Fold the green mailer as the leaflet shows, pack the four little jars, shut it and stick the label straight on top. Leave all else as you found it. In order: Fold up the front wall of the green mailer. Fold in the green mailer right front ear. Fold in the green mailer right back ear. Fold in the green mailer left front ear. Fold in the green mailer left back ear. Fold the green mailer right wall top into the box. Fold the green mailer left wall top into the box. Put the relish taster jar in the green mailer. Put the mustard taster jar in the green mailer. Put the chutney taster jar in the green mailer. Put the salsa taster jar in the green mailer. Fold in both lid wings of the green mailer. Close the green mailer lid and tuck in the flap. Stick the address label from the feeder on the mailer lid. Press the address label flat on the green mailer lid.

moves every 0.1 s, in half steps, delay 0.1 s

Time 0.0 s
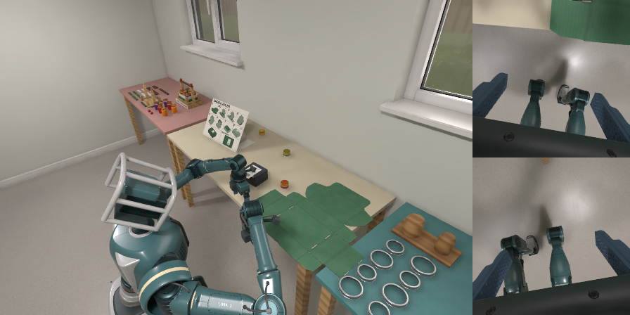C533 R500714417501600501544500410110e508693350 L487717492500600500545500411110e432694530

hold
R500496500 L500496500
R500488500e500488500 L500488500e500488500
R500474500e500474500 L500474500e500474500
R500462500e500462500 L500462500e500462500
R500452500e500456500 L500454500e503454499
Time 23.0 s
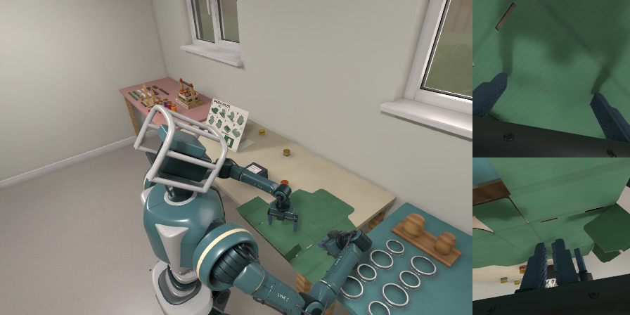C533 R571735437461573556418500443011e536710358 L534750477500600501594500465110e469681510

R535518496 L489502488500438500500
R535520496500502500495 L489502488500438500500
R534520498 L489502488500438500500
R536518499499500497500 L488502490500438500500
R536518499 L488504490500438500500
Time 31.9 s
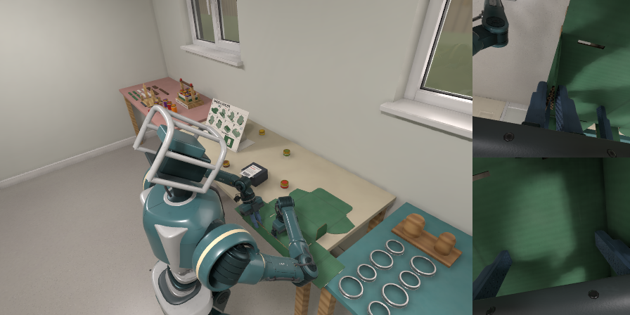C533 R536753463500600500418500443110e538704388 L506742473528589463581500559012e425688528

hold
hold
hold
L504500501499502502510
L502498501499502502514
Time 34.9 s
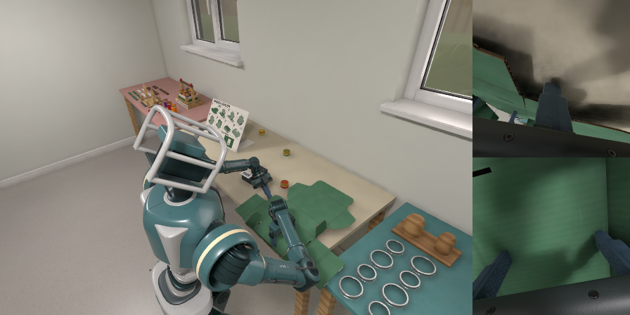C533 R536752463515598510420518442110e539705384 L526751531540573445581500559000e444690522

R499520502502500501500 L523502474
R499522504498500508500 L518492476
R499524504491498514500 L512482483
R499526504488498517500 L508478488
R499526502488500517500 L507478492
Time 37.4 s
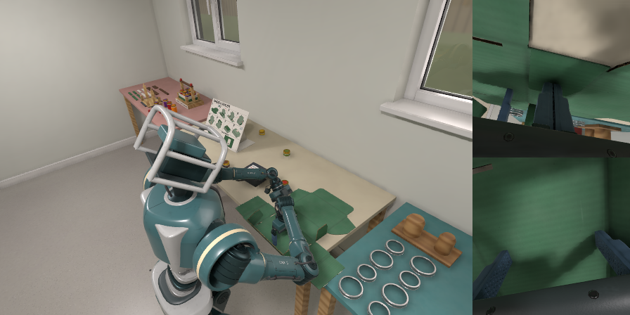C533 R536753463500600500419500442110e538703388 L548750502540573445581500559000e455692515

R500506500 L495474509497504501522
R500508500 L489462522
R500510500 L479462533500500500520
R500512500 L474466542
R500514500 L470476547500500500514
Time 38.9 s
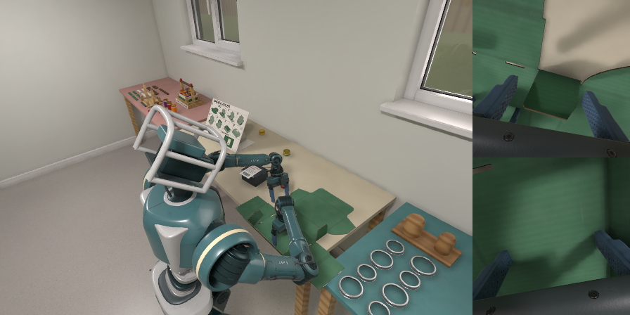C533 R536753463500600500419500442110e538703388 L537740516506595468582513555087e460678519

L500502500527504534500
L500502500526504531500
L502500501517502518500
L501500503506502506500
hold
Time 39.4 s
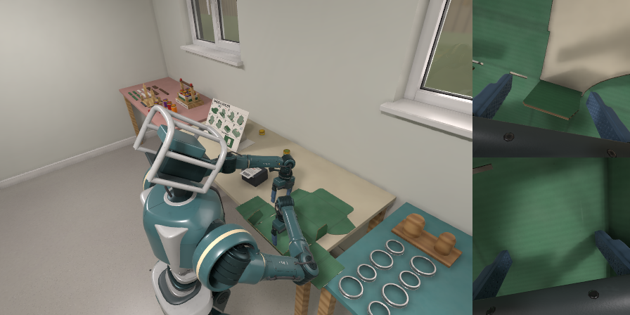C533 R536753463500600500419500442110e538703388 L537740516483598488580521556098e474673508

hold
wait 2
L502504501
hold
L503504499
L500504500
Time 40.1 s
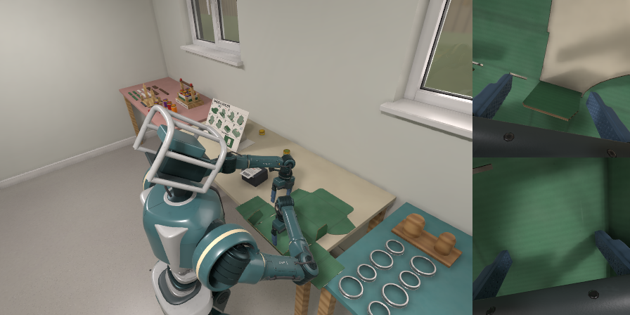C533 R536753463500600500419500442110e538703388 L537740516483598488580521556098e474673508

hold
L501502503
L503502497500500500506
R500520500 L504500487
R500522500 L506500481500500500511
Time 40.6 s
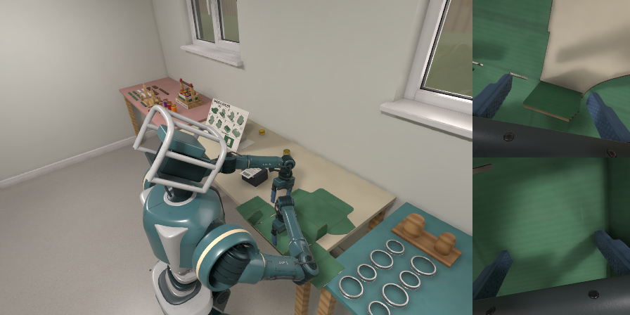C533 R536753464500600500419500442110e538703388 L537740516483598488580521556099e474673508

R500524500 L507500479
L500496479
R500526500 L486484479
L474474481
L467470479
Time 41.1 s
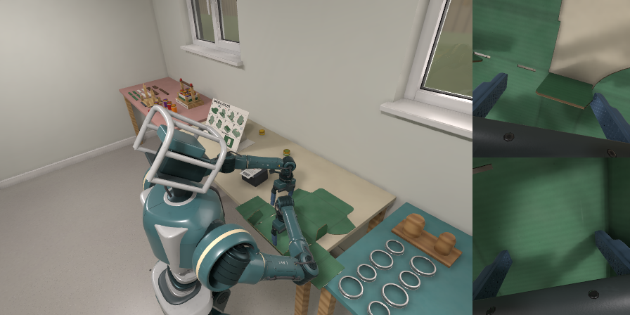C533 R536753464500600500419500442110e538703389 L536738510484598488580520556110e472673510

L462474475
L458480472
L457486470
L455492469
L453500469
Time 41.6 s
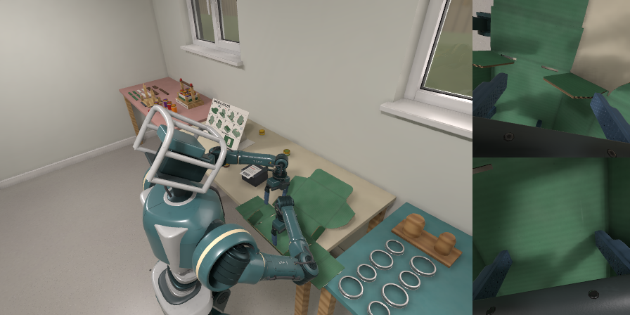C533 R536753464500600500419500441110e538703389 L528730504485598489580518557110e463671520

L453506469
L453514469
L455520471
L463528478500500500500
L482532490510500488500
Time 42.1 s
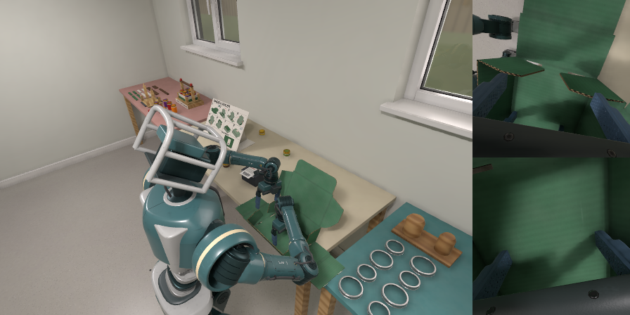C533 R536753464500600500419500441110e538703389 L516730496485598489581518556110e454672524

L494532498512500483494
L499530502508500488500
L503528503504500493483
L501532503506500495500
L499534502504500495471
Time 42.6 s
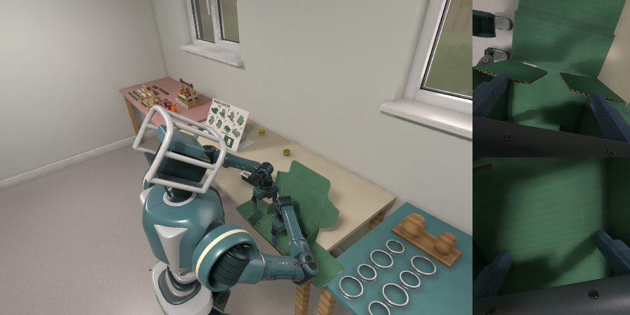C533 R536753464501600500419501441110e538703389 L515733495498600498582503557109e449673527

L499536504
L499534504502500501472
L499530504
L498526499500500500486
L501522498
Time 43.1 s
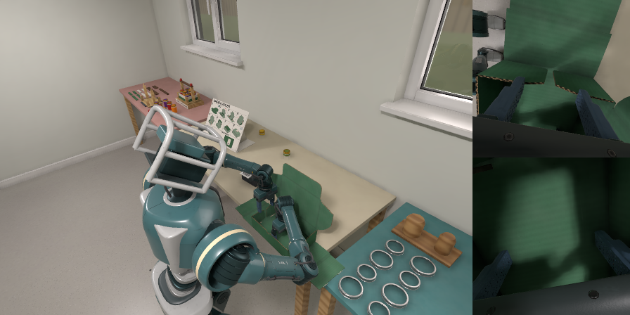C533 R536753464500600500419500441110e538703389 L516735496500600500582500557066e449674527

L501518496499500502492
L502518494
hold
hold
R509506484499502502496
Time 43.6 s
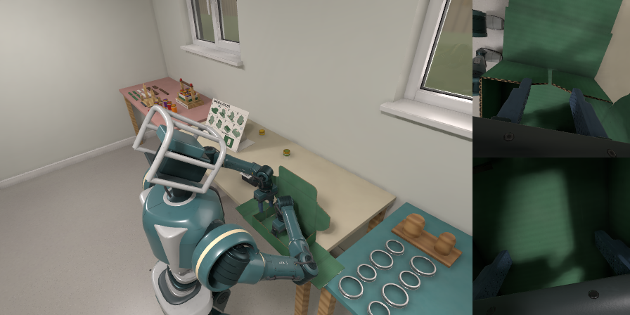C533 R536753464500600500419500441110e538703389 L516736496500600501582499558051e450674526

R521488467499502502481
R539478441
R546468433502500501472
R534452444
R515432465500500500471
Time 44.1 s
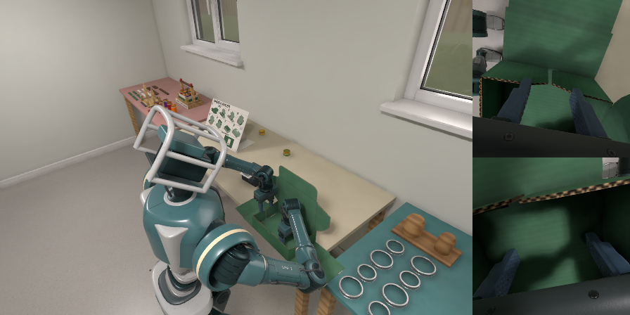C533 R542749453500600500418500442083e543701378 L516736495500600501582500558051e450674526

R502410482e531456489
R497406482502500501481e540438487 L501516496497500501503
R497432476508498502500e532452466
R499468464518496503487
R499500443537494508500
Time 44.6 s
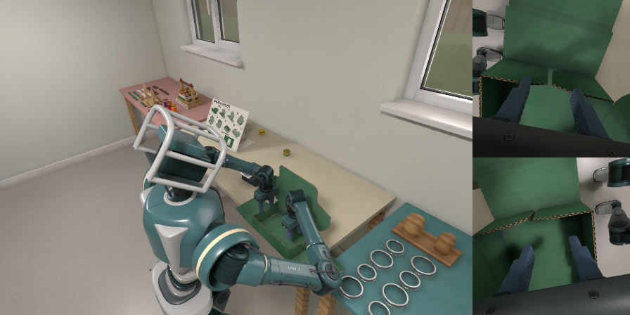C533 R544729446500600504419502442046e551691371 L517736495500600501582500558053e450674526

R498518420556490509484
R500524408562488509500
R499520410560488508484 L500516500499500502503
R499518422555488507500
R500514433546490506500
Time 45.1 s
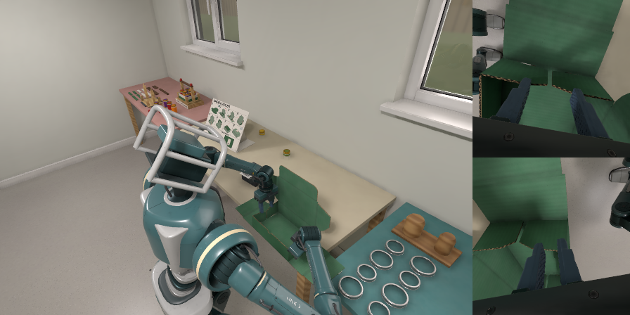C533 R543732426492588546423524440013e542687326 L517736495500600501582500558053e450674526

R501514442542492507500 L497518501
R506514447538494506491
R509518452533496502500
R509522457529496503500
R507524458527496502500e483492486
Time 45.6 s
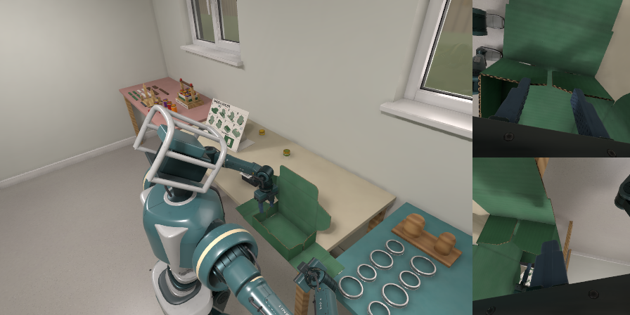C533 R543735410484565574426542447000e531667305 L517736495500600501582499558054e450674526

R514544461520496502500e480524490
R525580462513498500500 L497518501499500502503
R532606464506498500500
R534616467
R524588476
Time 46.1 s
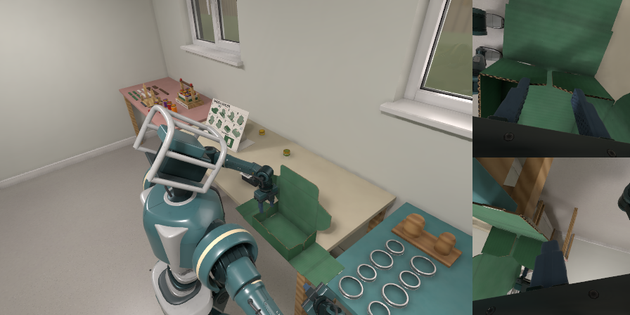C533 R548751399481553583427549452000e526677303 L517736495501600501582499558055e450674526

R510544488
hold
hold
hold
hold
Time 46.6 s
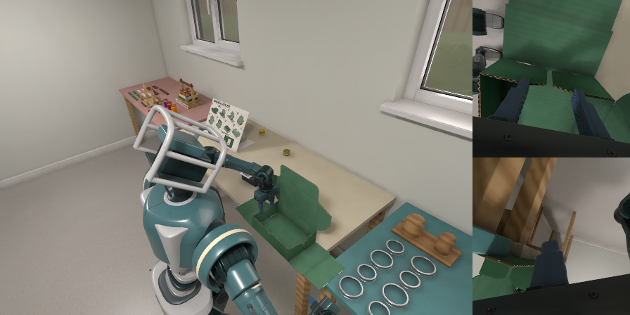C533 R551763396481553583427549452000e524687306 L517736495501600501582499558055e450674526

hold
R504500501
hold
hold
R506500508500502500500
R532500537500512500500
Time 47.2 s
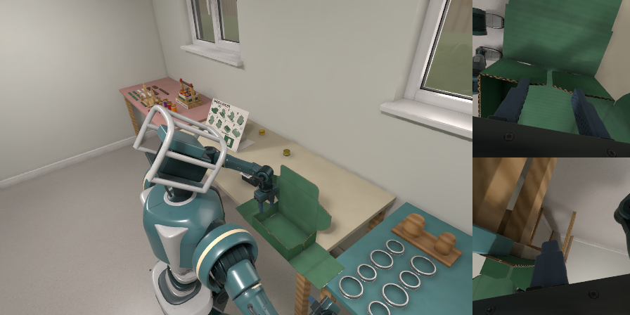C533 R552763396481553583427549452000e524686306 L517736495501600501582499558055e450674526

R556496562500520500500
R545464550502512501500
R521428521503496497500
R501416509505480491500
R494422513509468486510
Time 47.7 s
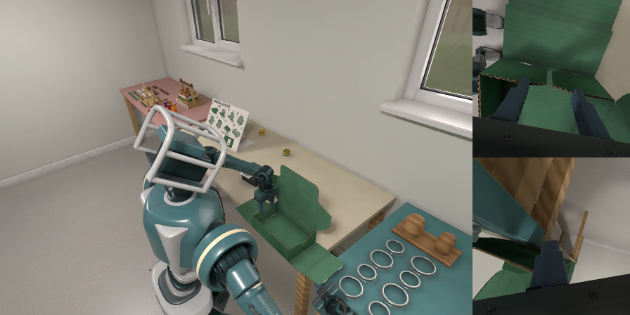C533 R560753405486552584426551456000e527687309 L517736495501600501582499558055e450674526

R490432520507462483507
R488442524505462483516
R488450526503460482500
R487458527503460482520
R486464531503462482500
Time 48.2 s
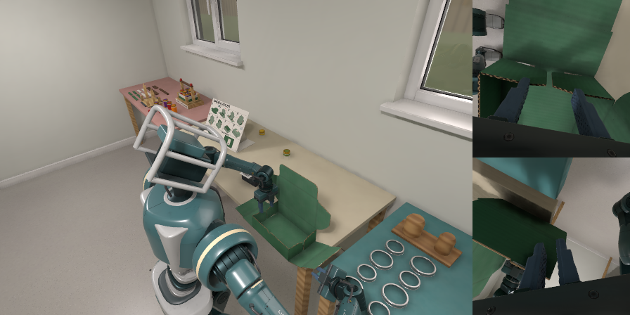C533 R557737410466552578453563438020e532683310 L517736495501600501582499558055e450674526

R483470534503462482513
R480474536503462484500e527516540
R480478538505462485515
R477482541505462485500
R474488544504462487516
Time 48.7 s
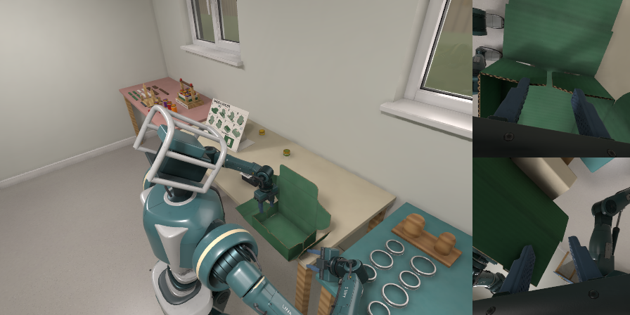C533 R552729419449556565487570430049e538687320 L517736495501600501582499558055e450674526

R470494547502464492500
R470500549502468494513
R466506556499476496500
R462510561495482496500
R461516559486486491500
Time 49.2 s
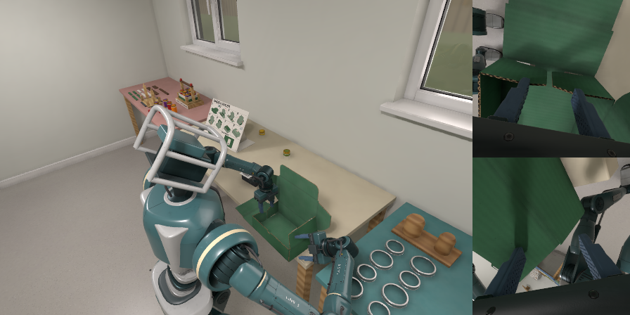C533 R544728432437559550511571430071e544694336 L517736495501600501582499558055e450674526

R463522551478486485500
R475524534471484480500
R488524517467484477496
R498524508467484477500
R498524506467484477494
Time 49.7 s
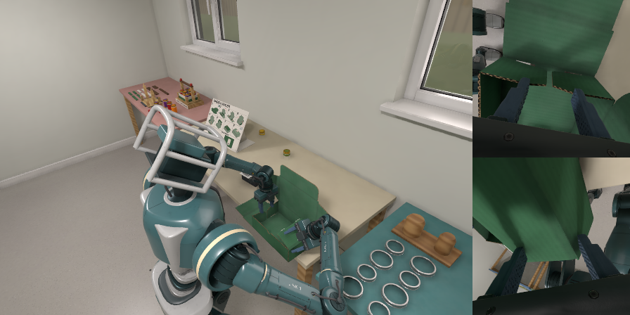C533 R537733440442578525531550419067e549694353 L517736495501600501582499558056e450674526

R499526504467484477500
R499528504469484478493
R500530500469482478500
R500532500471482478486
R503536497472486481500
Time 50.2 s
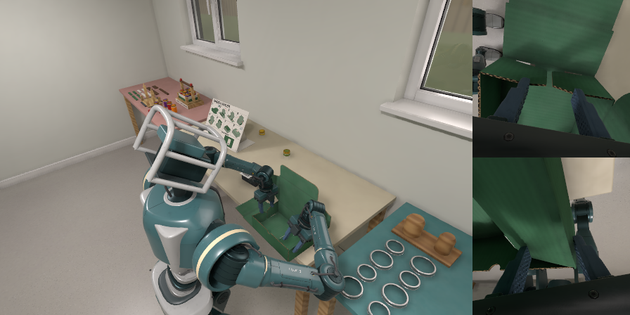C533 R538738440459591492551516415054e552690368 L517736495501600501582499558056e450674526

R503544497479488485488
R503558497488492492500
R501568496498498499490
R502552492501500503487
R503524490499500502482
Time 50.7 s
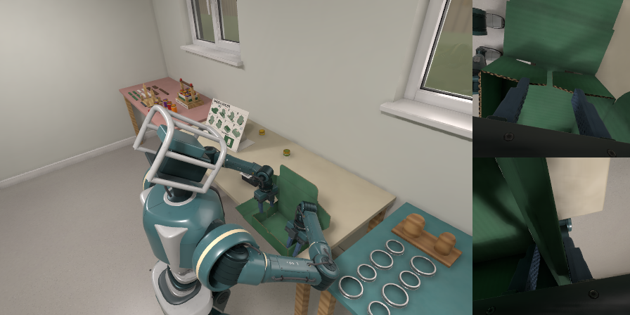C533 R539749439468592478557500418031e550691377 L517736495501600501582499558056e450674526

R506514487496498499500
R507512483493498496490
R507512483491498495490
R507512483492498498490
R507510485497502501490
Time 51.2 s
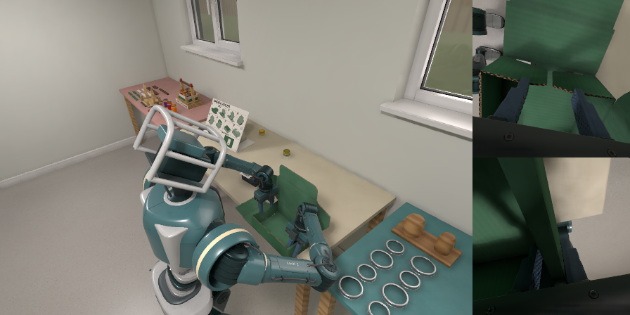C533 R540749438469592478558500419025e550691376 L517736495501600500582499558056e450674526

R506510487503506505490
R504508489506508506490
R503506490506506506490
R502506492498500499492
R502508494488496492493
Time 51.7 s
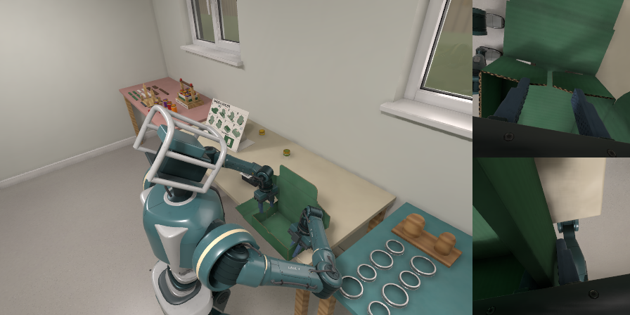C533 R540748437463592485555509417015e551692371 L517736495501600501582499558056e450674526

R502508494483494488493
R502510494482494490493
R502510494487496494500
R499508497491496495495
R499508497494496498495
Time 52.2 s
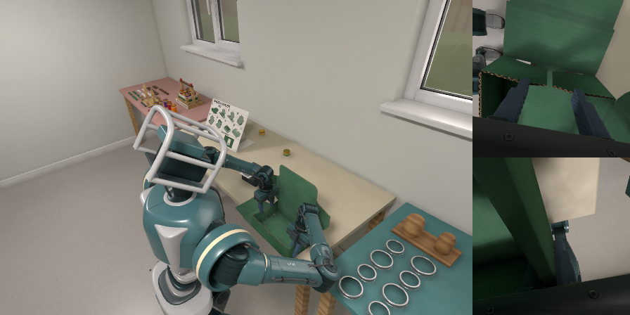C533 R541748436470592476558498418010e551691375 L517736495501600501582499558056e450674526

R499508497494496498495
hold
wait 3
R499516497494496498507
R499524497
R499532497
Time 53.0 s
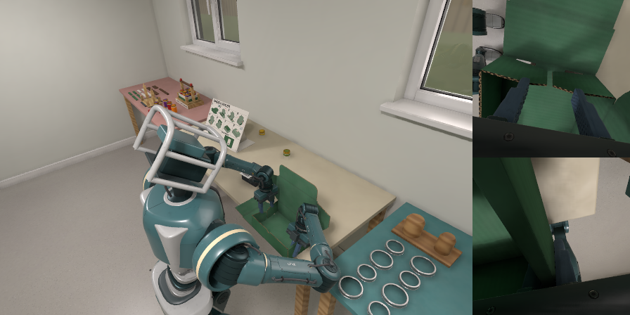C533 R541749436470592476558497419011e551691375 L517736495501600501582499558056e450674526

R499536497496498499507
R497538497
R495540496
hold
hold
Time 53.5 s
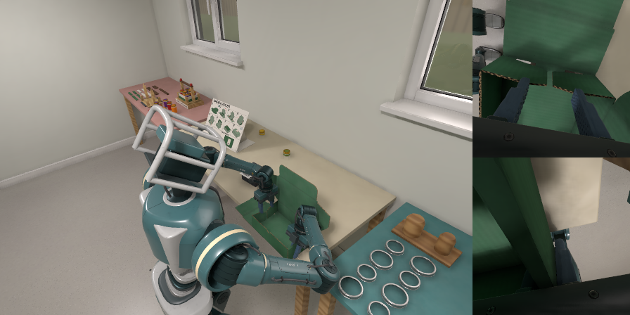C533 R542751437475595479558497419012e550691375 L517736495501600501582499558056e450674526

hold
hold
R490520493491500514490 L496482507497500503514
R490510493495502517500 L486456510496502499497
R490508491 L462464513487506475500
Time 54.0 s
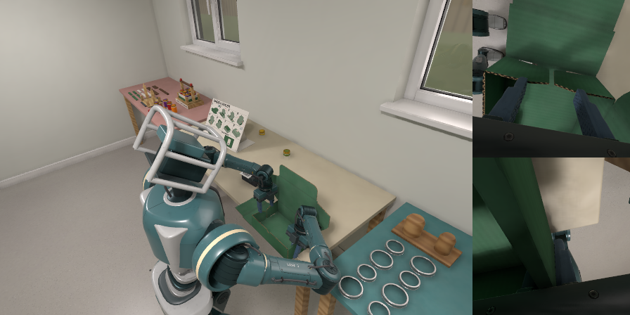C533 R542751437474595481558499419010e551691374 L516733495500600500582500558066e450674526

L427496513475510454466
L408518513468514442500
L407520511469514440460
R493512489 L416516507471514445460
L425514506473512452460
